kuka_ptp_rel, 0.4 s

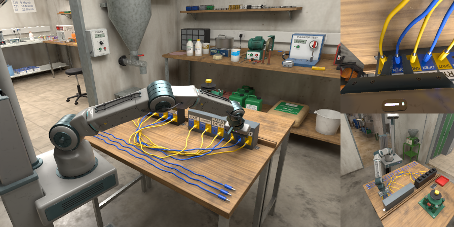R joints 45 65 30 57 -11 40 -38, 742 -337 54, 47 9 -88, -16 99 1, 22. Torso joints 492. Base. Camera -187 -860 664, 61 68 -41, 73 -68 -4

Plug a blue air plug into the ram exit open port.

PTP_REL {A1 2.11, A2 -3.58, A3 0.45, A4 5.18, A5 0.55, A6 -1.87, A7 0.20}
